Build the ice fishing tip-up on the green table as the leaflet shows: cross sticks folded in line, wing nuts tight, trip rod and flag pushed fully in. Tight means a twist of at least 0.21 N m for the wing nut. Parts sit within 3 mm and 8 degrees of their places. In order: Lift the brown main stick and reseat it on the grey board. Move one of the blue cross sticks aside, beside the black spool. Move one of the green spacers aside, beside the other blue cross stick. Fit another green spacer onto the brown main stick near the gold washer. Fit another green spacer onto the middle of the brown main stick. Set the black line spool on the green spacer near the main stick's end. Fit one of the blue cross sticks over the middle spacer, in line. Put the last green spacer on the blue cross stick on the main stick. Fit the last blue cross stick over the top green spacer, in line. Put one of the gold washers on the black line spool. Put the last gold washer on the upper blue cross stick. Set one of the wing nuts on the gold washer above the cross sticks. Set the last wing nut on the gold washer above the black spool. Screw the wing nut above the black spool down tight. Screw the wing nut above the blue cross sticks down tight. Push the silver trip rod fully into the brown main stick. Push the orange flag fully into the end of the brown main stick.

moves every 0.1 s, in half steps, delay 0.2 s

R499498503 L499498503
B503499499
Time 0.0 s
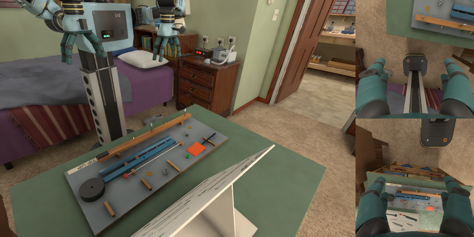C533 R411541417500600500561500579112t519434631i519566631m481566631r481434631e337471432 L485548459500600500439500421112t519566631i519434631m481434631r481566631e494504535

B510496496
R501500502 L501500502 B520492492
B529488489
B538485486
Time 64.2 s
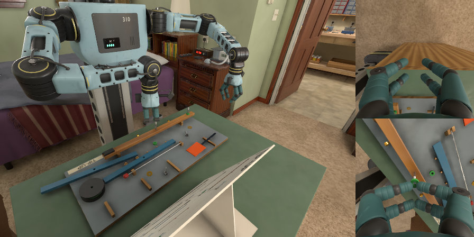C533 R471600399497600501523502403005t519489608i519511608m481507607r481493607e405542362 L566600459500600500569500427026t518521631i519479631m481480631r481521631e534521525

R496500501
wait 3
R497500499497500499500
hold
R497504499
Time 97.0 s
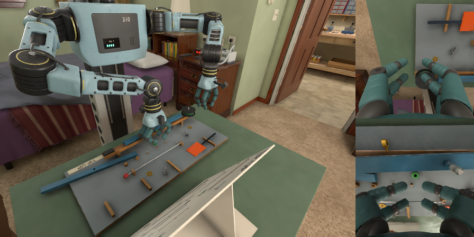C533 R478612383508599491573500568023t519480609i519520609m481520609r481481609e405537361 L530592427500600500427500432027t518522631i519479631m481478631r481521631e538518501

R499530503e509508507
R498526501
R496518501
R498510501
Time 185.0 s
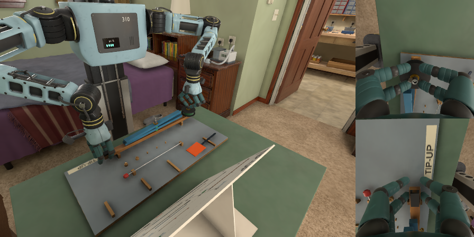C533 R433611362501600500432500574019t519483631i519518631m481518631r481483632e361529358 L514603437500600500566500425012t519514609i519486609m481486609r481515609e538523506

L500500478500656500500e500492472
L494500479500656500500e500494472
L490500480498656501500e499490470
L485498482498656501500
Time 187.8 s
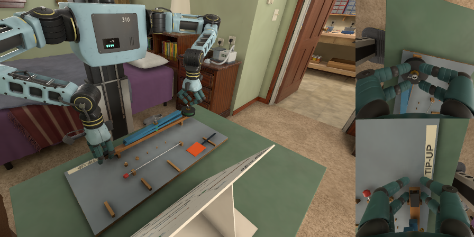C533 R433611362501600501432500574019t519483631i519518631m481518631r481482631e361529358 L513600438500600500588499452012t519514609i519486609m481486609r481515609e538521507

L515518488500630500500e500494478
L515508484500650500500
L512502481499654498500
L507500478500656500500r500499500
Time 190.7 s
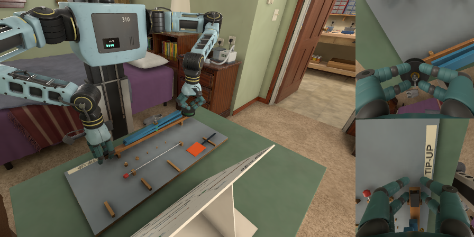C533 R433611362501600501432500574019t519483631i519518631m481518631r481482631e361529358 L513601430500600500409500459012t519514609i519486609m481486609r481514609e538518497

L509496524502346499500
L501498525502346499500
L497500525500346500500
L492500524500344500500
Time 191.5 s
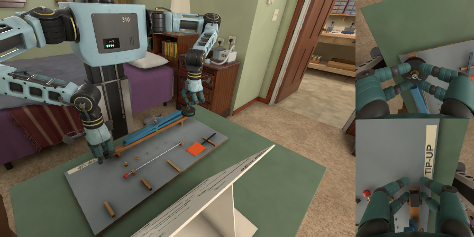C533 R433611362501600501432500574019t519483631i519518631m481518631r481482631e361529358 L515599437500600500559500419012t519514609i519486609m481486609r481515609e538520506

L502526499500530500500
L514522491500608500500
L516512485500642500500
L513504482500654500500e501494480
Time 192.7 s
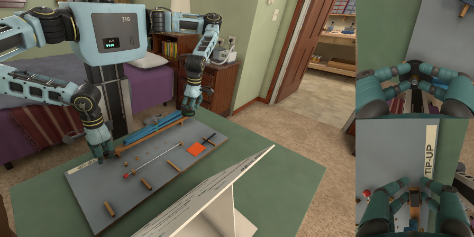C533 R433611362501600501432500574019t519483631i519518631m481518631r481482631e361529358 L515604431500600500442500419012t519514609i519486609m481485609r481515609e538520498

Rm500487495 L476498498498656501500
L475498503498656501500e498490488
L477500507498646501500
L489498504500566500500
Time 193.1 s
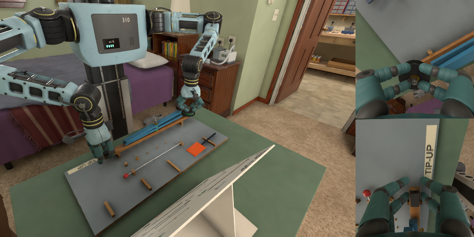C533 R433611362501600501432500574019t519483631i519518631m481518631r481482631e361529358 L511604429500600501400500493012t519514609i519486609m481485609r481515609e538518494

L504496500500470500500
L516490498500392500500
L522484500500356500500e502502512
L523482504500346500500e499496515
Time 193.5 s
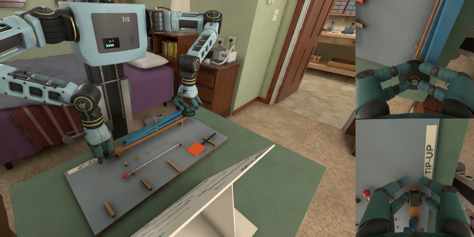C533 R433611362501600501432500574019t519483631i519518631m481518631r481482631e361529358 L509604430500600500409500541012t519514609i519486609m481485609r481515609e537517494

L523480509500344500500
L520484514500346500500
L518486519500346500500
L513492523500346500500r500500501
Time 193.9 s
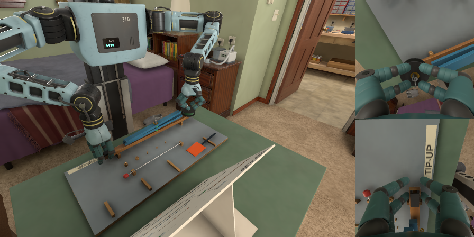C533 R433611362501600501432500574019t519483631i519518631m481517631r481482631e361529358 L513601430500600500409500459012t519514609i519486609m481486609r481514609e538517496

L509496524500344500500e501504525
L502498527502344499500e500504523
L497498527502344499500e501500519
L492498524502344499500
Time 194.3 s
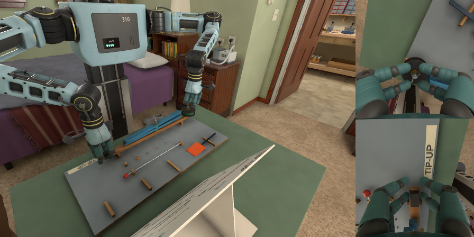C533 R433611362501600501432500574019t519483631i519518631m481517631r481482631e361529358 L516599433500600500474500403012t519514609i519486609m481486609r481514609e538518501

L487500522500344500500
L482506520500346500500
L480512516500350500500
L485512510500390500500e500508500
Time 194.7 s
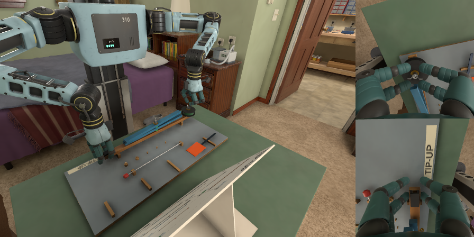C533 R433611362501600501432500574019t519483631i519518631m481517631r481482631e361529358 L515599437500600500559500419012t519514609i519486609m481486609r481514609e538519505

L489508506500438500500
hold
hold
Rm500488495
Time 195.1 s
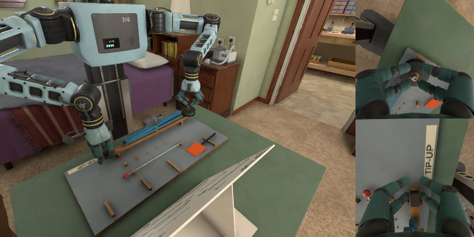C533 R433611362501600501432500574019t519483631i519518631m481517631r481482631e361529358 L512601439500600500597500475012t519514609i519486609m481486609r481514609e538521506

hold
L504504499500522500500
L509514496500568500500
L514518492500614500500
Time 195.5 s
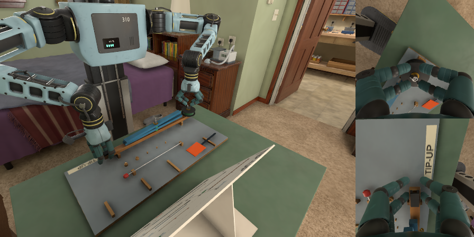C533 R433611362501600501432500574019t519483631i519518631m481518631r481482631e361529358 L512601439500600500597500477012t519514609i519486609m481486609r481514609e538520506

L517514489500642500500e501498485
L515506484500652500500e501492480
L512502481500656500500e501488474
L505500479500656500500r500500499e501488474
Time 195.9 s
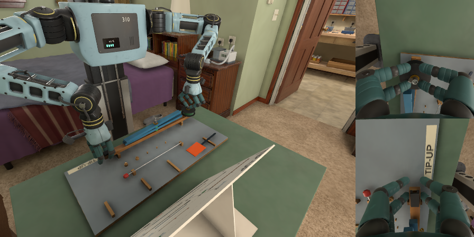C533 R433611362501600500432500574019t519483631i519518631m481518631r481482631e361529358 L515604437500600500566501425012t519514609i519486609m481486609r481514609e538521505

L500500477499656498500e500492472
L494500479497656499500e499490468
L490500478498656501500
L485500482500656500500
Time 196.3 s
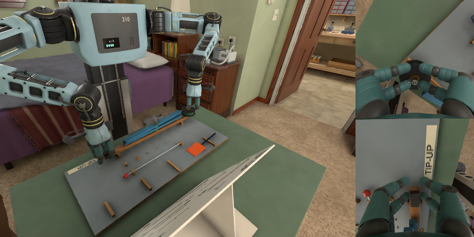C533 R433611362501600500432500574019t519483631i519518631m481518631r481483631e361529358 L516604433500600501483501401012t519514609i519486609m481485609r481515609e538519500

L482498486500654500500
L479500491498654501500
L476500494498654501500e499494481
Rm500487496 L475500501498656501500e496492484
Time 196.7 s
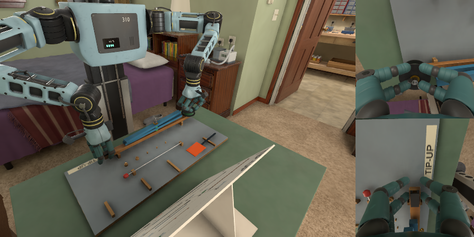C533 R433611362501600500432500574019t519483631i519518631m481518631r481483631e361529358 L513604430500600501413501451012t519514609i519486609m481485609r481515609e538518496

L474498505500656500500r500500501e499490485
Re504498499 L481498507500612500500e499492492
L497496503500518500500e500498500
L512494498500426500500
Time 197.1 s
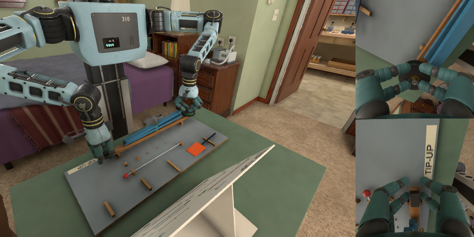C533 R433611362501600501432500574019t519483631i519518631m481518631r481483631e361529358 L509604430500600500407500537012t519514609i519486609m481485609r481515609e537517493

L521486499500370500500
L522482502500350500500e502500516
L524480506500346500500e502496516
L521482511500344500500e502498523
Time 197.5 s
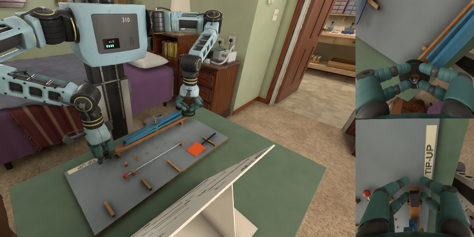C533 R433611362501600501432500574019t519483631i519518631m481518631r481482631e361529358 L511603429500600500400500503012t519514609i519486609m481485609r481515610e537517494

L519486516500344500500e502496523
L514490520499344498500
L511492524499346498500
L505498526500346500500
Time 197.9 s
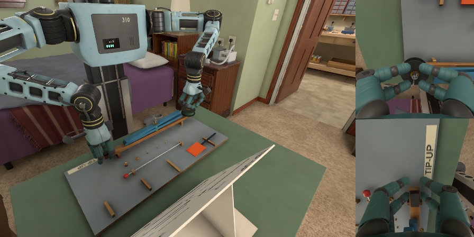C533 R433611362501600501432500574019t519483631i519518631m481518631r481482631e361529358 L515600431500600500444500417012t519514609i519486609m481486609r481515610e538516499

L499500526500346500500
L495500526500344500500e502506523
L490498523502344499500e500504517
L485502523502344499500e500504511
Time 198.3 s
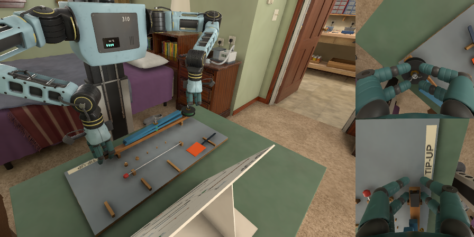C533 R433611362501600501432500574019t519483631i519518631m481518631r481482631e361529358 L516599435500600500518500402012t519514609i519486609m481486609r481515610e538517503

L481508518500344500500
L485518512500390500500
L497524503500482500500
L509524495501574502500
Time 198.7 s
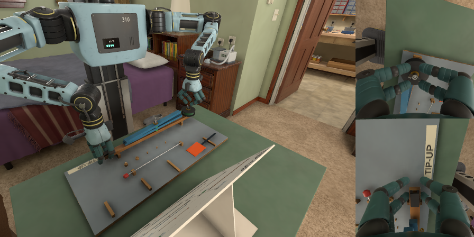C533 R433611362501600501432500574019t519483631i519518631m481518631r481482631e361529358 L513600438500600500588500452012t519514609i519486609m481486609r481515610e538518505

L515516488500630500500e500494478
L515508484500650500500
L512502481500654500500r500500499
Rr500513496 L505500479500656500500
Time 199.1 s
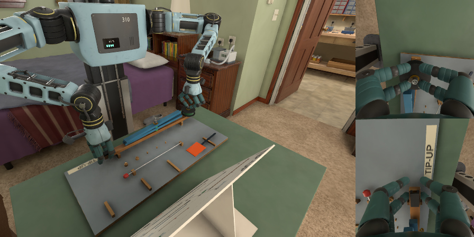C533 R433611362501600500432500574019t519483631i519518631m481518631r481482631e361529358 L514604437500600500566500425012t519514609i519486609m481486609r481515610e538520504

L500500478500656500500
L496500478498656501500e499492470
L490500478498656501500r500499500e497490469
L485498482498656501500e497490469
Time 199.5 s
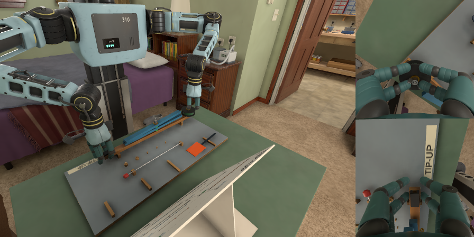C533 R433611362501600501432500574019t519483631i519518631m481518631r481482631e361529358 L516604433500600501483501401012t519514609i519486609m481486609r481515609e538519500

L482500486498656501500e497494475
L479498491498654501500r500499500e498494477
Re500502500 L477500496500654500500e499492479
L475498501500654500500e497490482
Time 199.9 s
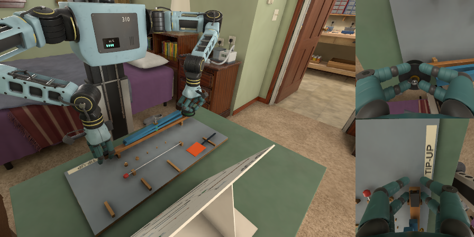C533 R433611362501600501432500574019t519483631i519518631m481518631r481482631e361529358 L513604430500600500408500461012t519514609i519486609m481485609r481515609e538517495

L474500505500656500500e498494490
Rr500513495 L479498508498634501500e498496494
L486500508498586501500e499498498
L493498505500540500500
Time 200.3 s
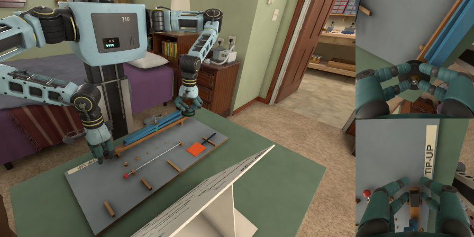C533 R433611362501600501432500574019t519483631i519518631m481518631r481482631e361529358 L509604430500600500407500537012t519514609i519486609m481485609r481515609e537515492

Lr500499499
hold
hold
L506498498500452500500
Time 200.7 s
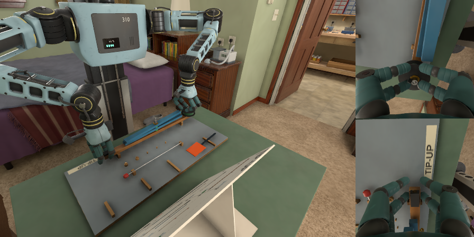C533 R433611362501600501432500574019t519483631i519518631m481518631r481483631e361529358 L508604430500600500420500560012t519514609i519486609m481485609r481515609e537515492

L513494495500402500500
L522490496500362500500
Rm500486495 L523484500500348500500e503502514
Re504500499 L526482505499346498500r500500501e505496518
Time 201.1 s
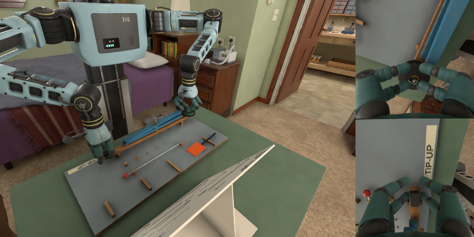C533 R433611362501600501432500574019t519483631i519518631m481518631r481483631e361529358 L509604430500600501406500533012t519514609i519486609m481485609r481514609e537515492

L523480510499344498500e502496523
L520484514499344498500e502498523
L515486518500344500500e502502529
L512492521500346500500e503500525
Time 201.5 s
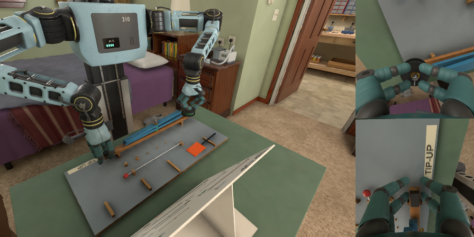C533 R433611362501600501432500574019t519483631i519518631m481518631r481482631e361529358 L514601430500600500415500447012t519514609i519486609m481486609r481514609e538515495

L507498525500346500500e501504525
L502498527500346500500
L495500527500344500500
L492498524502344499500
